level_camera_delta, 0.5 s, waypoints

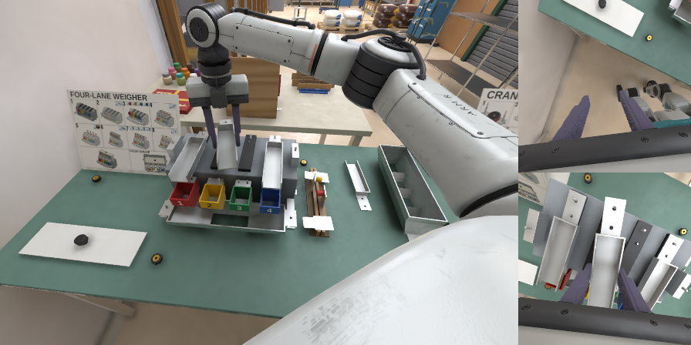R -89 335 436, 1 100 0, 99 0 14, 50. L -412 268 -11, 0 100 0, 89 0 46, 61. Base. Head -27 46. Camera 1359, 0 72 69, 100 0 0

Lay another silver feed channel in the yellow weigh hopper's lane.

R470522492501527501496 L500500500500500500500 B500500500
